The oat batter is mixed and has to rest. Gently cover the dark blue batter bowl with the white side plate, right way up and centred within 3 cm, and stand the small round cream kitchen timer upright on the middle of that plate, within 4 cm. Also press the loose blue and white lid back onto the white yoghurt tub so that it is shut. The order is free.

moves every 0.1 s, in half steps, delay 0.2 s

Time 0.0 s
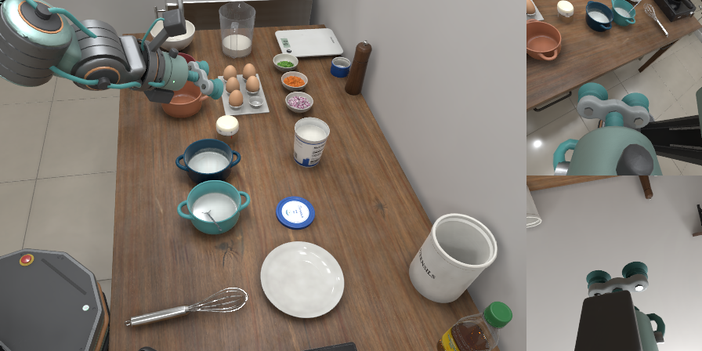C548 R482602396570552550447491584040e387540394 L371634494560561449444487418040e269568510

hold
R508516502487490495500e524510520
R517542506466474486500e564528551
R528562510451462483500e582538557
R534572512445458480500e577536542
R533574509445456480500e567534531
R529572507443456479500
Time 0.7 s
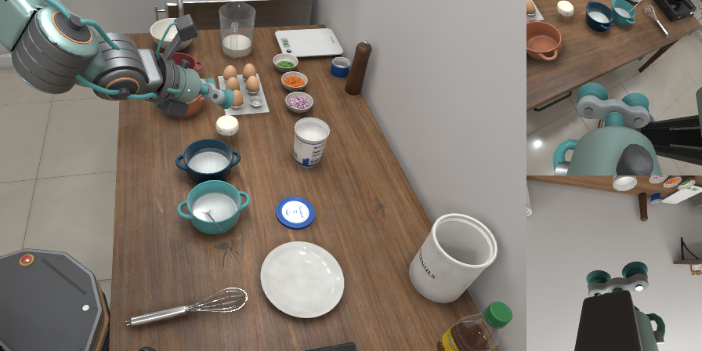C548 R489616398563561548427527562040e401547404 L372634495560561449444486418040e269568509

R529572507443456479500e549534529
R531572509444456477500e544538532
R532572511444454477500
R532574511443454479500
R530574511445452482500
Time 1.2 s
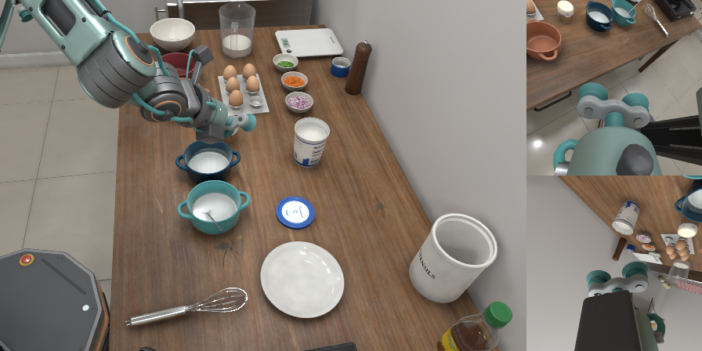C548 R497635401558571539421561505040e415557413 L371634494560561449444487418040e269568509

R529576508447450482500
R531580509450446485500e547568537
R533584509451444489500
R533584509451444491500
R531584509452442494500
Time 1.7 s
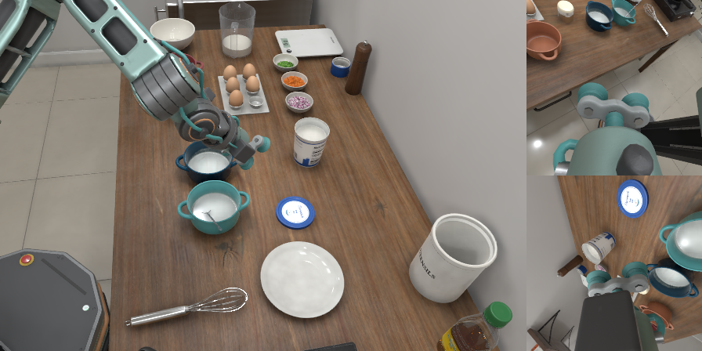C548 R504655403553579531441560447040e428575423 L371634494560561449444487418040e269568509

R529584508454442494500e537582527
R529584508454442494500
R530586511452442494500
R530586511452442494500
R528580510456444494500
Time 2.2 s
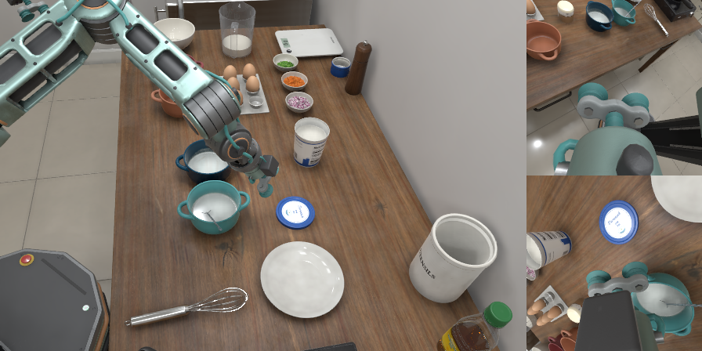C548 R513677406544588520485529405040e437596430 L371634494560561449444487418040e269568509

R525572508461448493500e508584520
R518552504472464496500e503564515
R507522504488484497500
hold
R498498500
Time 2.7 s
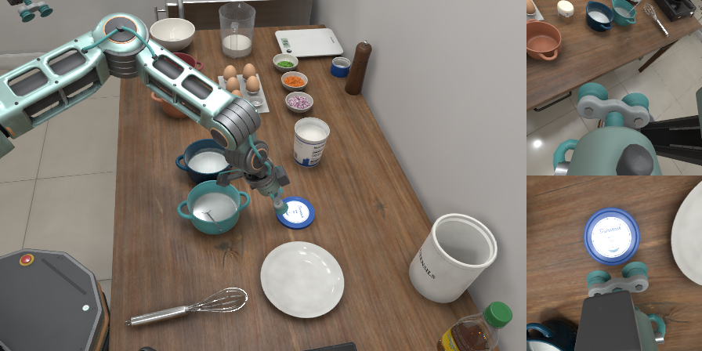C548 R519693408542590510523500403040e439614434 L372634494560561449444486418040e269568509

R500500500500502500460
R507514504496500509500
R516538512493498523500
R521554515494500529500
R523560515494500527500
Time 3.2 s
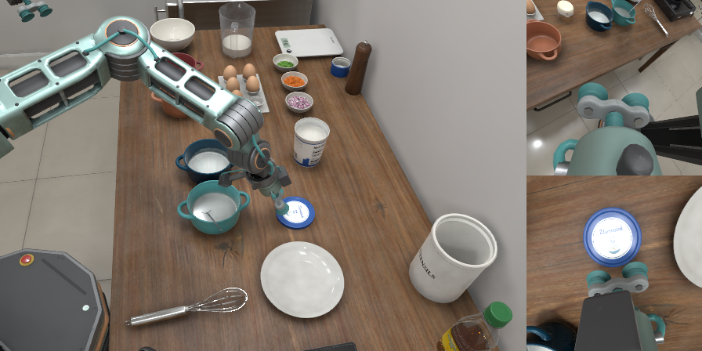C548 R521698409532594507523499403040e442616431 L371634495560561449444487418040e269568510

R520550511496498518500
R515536505
R509520504
R504510501
hold
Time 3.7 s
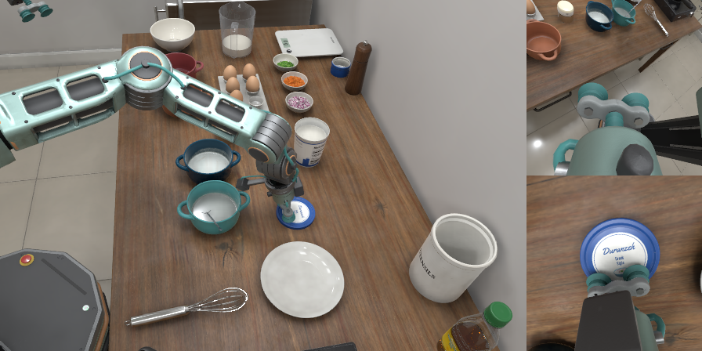C548 R525708412522597505524500403000e450623421 L371634494560561449444487418040e269568510

hold
R502492500
R502476502
R502456509501498496500
R503442515502494492500
